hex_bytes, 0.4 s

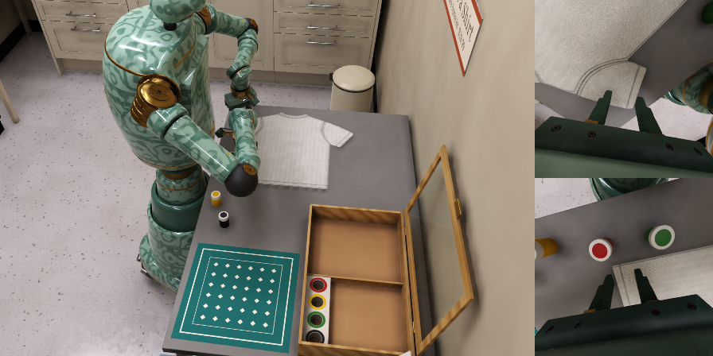R -92 1210 1213, -2 100 -1, 11 1 99, 37. L -110 1205 1471, -1 100 1, -90 0 -44, 42. Base. Camera 1261, -1 72 69, 100 1 0

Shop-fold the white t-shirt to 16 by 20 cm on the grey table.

7FE801812800800800AA28007FA8188088068009ED800800800
